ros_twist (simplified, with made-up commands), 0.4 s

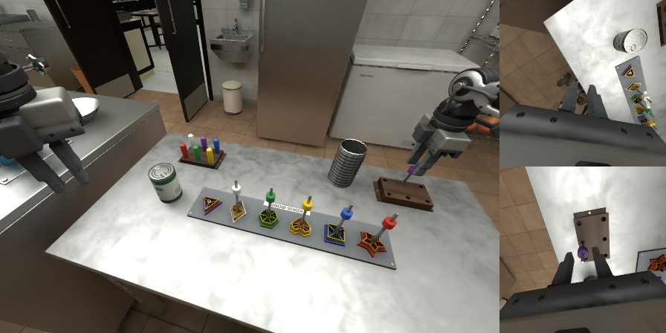R 531 -412 95, 0 0 -100, -99 16 0, 35. L 315 285 233, 0 0 -100, 59 -81 0, 20. Base. Head 3 43. Camera 123 4 451, 73 4 -68, 5 -100 0

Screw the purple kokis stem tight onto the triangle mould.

right_twist: {linear: {x: 0.000, y: -0.001, z: -0.027}, angular: {x: 0.00, y: 0.00, z: 0.00}}
right_gripper: {position: 0.035}
left_twist: {linear: {x: 0.000, y: 0.000, z: 0.000}, angular: {x: 0.00, y: 0.00, z: 0.00}}
left_gripper: {position: 0.020}
cmd_vel: {linear: {x: 0.000, y: 0.000}, angular: {z: 0.000}}
head: {pan: 0.00, tilt: 0.00}
